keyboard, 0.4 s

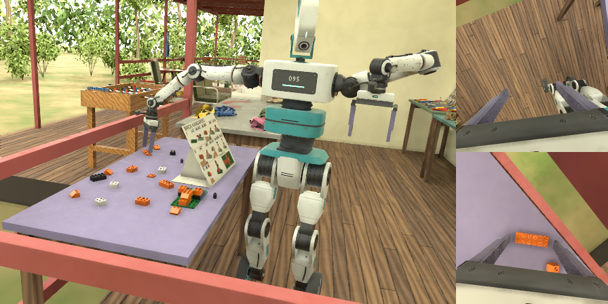R -417 584 2120, -11 99 -5, -45 0 89, 116. L 561 292 1447, 0 100 0, -91 0 41, 128. Base. Camera 618, 2 26 96, 100 -7 0

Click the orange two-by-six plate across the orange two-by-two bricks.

R> f16
